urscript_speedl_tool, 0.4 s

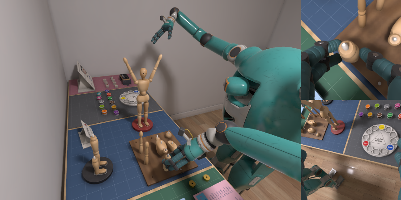R 79 165 1129, -40 67 -63, -65 28 71, 126, tips 0 -75 146, 12 74 147, -12 74 147. L 88 483 401, -66 73 15, 40 17 90, 23, tips 0 20 146, 12 -20 147, -12 -20 147. Base. Camera 584, 2 49 87, 100 -4 0

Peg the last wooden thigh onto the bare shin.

speedl(in_tool([0.000, 0.000, 0.000, 0.00, 0.00, 0.00]), a=5) # right
rq_move(0) # right
set_thumb([0.000, 0.000, 0.000]) # right
set_index([0.000, 0.000, 0.000]) # right
set_middle([0.000, 0.000, 0.000]) # right
speedl(in_tool([0.167, -0.119, 0.084, -0.13, 0.02, 0.16]), a=5) # left
rq_move(238) # left
set_thumb([0.000, 0.000, 0.000]) # left
set_index([0.000, 0.000, 0.000]) # left
set_middle([0.000, 0.000, 0.000]) # left
set_base([0.000, 0.000, 0.000])
